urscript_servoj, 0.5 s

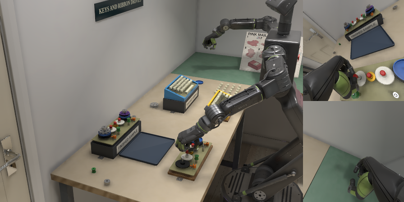R joints 106 75 -107 97 67 -60 48, 522 -457 1000, 0 0 -100, 94 -33 1, 9, tips 17 30 106, 18 65 108, 6 43 74, -10 40 66, -22 39 59. L joints 77 102 -104 68 124 -33 -31, 306 732 884, 1 -2 -100, -94 -34 -1, 3, tips 18 -31 107, 19 -55 109, 7 -44 65, -10 -41 58, -22 -41 52. Torso joints 425. Base. Camera -46 1935 1687, 36 -84 -41, -92 -39 0
servoj([1.8457, 1.3173, -1.8687, 1.6883, 1.1701, -1.0521, 0.8304]) # right
rq_move(231) # right
set_thumb([0.017, 0.030, 0.106]) # right
set_index([0.018, 0.065, 0.108]) # right
set_middle([0.006, 0.043, 0.074]) # right
set_ring([-0.010, 0.040, 0.066]) # right
set_little([-0.022, 0.039, 0.059]) # right
servoj([1.3521, 1.7765, -1.8107, 1.1817, 2.1634, -0.5753, -0.5442]) # left
rq_move(247) # left
set_thumb([0.018, -0.031, 0.107]) # left
set_index([0.019, -0.055, 0.109]) # left
set_middle([0.007, -0.044, 0.065]) # left
set_ring([-0.010, -0.041, 0.058]) # left
set_little([-0.022, -0.041, 0.052]) # left
set_torso([0.425])
set_base([0.000, 0.000, 0.0000])

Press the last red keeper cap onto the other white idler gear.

set_ring([-0.010, 0.041, 0.065]) # right
set_little([-0.021, 0.039, 0.059]) # right
servoj([1.3440, 1.7767, -1.8044, 1.1911, 2.1488, -0.5729, -0.5269]) # left
rq_move(255) # left
set_thumb([0.018, -0.034, 0.105]) # left
set_index([0.020, -0.050, 0.106]) # left
set_base([0.000, 0.000, -0.0001])
